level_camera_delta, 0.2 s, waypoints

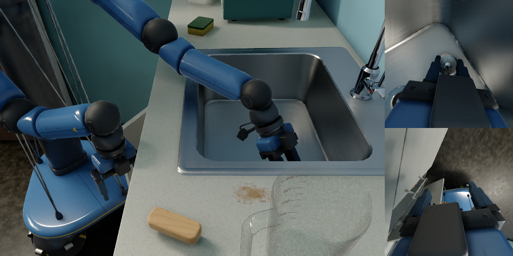R -207 637 516, 0 100 0, -76 0 -65, 94. L 230 607 510, 42 81 -41, -70 0 -71, 40. Camera 1386, -2 66 75, 100 3 0

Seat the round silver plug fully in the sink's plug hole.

R500500500 L498512502500500500500
